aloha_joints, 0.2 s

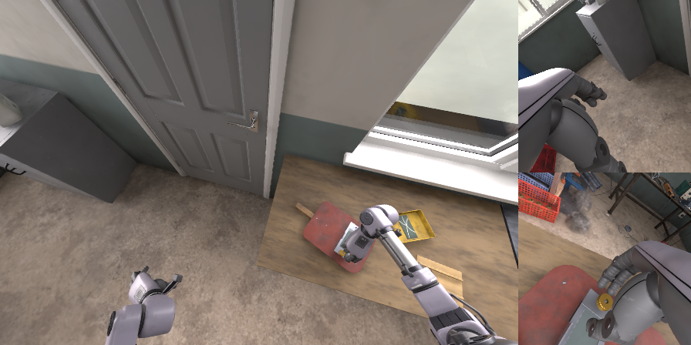R joints -17 34 96 61 -100 -129, 203 -407 86, 2 -2 -100, -67 75 -3, 41, tips 15 19 124, 23 75 125, 5 74 125, -11 40 66, -27 38 60. L joints -32 26 130 164 75 -107, 293 325 179, 13 2 -99, -61 -79 -9, 96, tips 15 12 123, 26 -105 124, 5 -106 125, -16 -106 122, -40 -102 103. Torso joints 659. Base. Head -15 63. Camera 221 -16 952, 44 -12 -89, -26 -97 0
[-0.553, 0.452, 2.262, 2.859, 1.316, -1.864, 1.00, 0.015, 0.012, 0.123, 0.026, -0.105, 0.124, 0.005, -0.106, 0.125, -0.016, -0.106, 0.122, -0.040, -0.102, 0.103, -0.301, 0.600, 1.683, 1.065, -1.750, -2.243, 0.43, 0.015, 0.019, 0.124, 0.023, 0.075, 0.125, 0.005, 0.074, 0.125, -0.011, 0.040, 0.066, -0.027, 0.038, 0.060, 0.659, 0.000, 0.000, 0.000, -0.261, 1.099]

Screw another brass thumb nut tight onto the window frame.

[-0.553, 0.453, 2.262, 2.860, 1.316, -1.864, 1.00, 0.015, 0.012, 0.123, 0.026, -0.105, 0.124, 0.005, -0.106, 0.125, -0.016, -0.106, 0.122, -0.040, -0.102, 0.103, -0.241, 0.640, 1.572, 1.020, -1.813, -2.454, 0.42, 0.015, 0.018, 0.124, 0.023, 0.075, 0.125, 0.005, 0.074, 0.125, -0.012, 0.040, 0.066, -0.027, 0.038, 0.059, 0.659, 0.000, 0.000, 0.000, -0.260, 1.099]
